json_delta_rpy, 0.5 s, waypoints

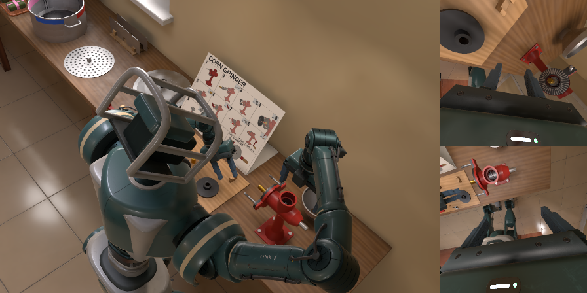R 340 -241 1208, 0 0 -100, 0 -100 0, 110. L 396 60 913, 1 -63 -77, 51 -66 55, 48. Base. Camera -320 -521 2154, 48 43 -76, 74 -66 10

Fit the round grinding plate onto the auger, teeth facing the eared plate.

{"right": {"position": {"x": 0.0, "y": 0.0, "z": 0.1}}, "left": {"position": {"x": -24.7, "y": 48.1, "z": -43.3}, "rotation": {"roll": 35.0, "pitch": 0.8, "yaw": -0.3}}, "base": {"forward": -0.1, "left": 0.0, "turn_left": 0.0}}
